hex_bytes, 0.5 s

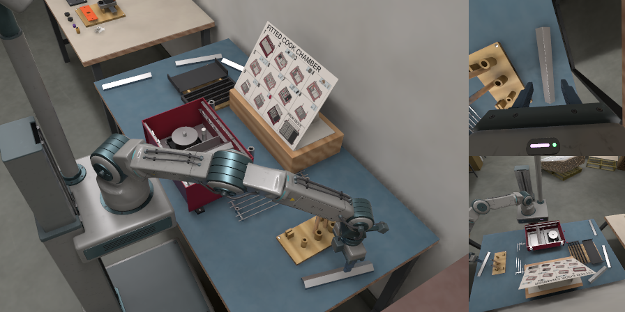R 313 1147 642, 0 100 0, 25 0 -97, 56. Base. Camera 1252, 0 74 68, 100 0 0

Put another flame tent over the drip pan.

81380BA497E37FB8017D4800800800
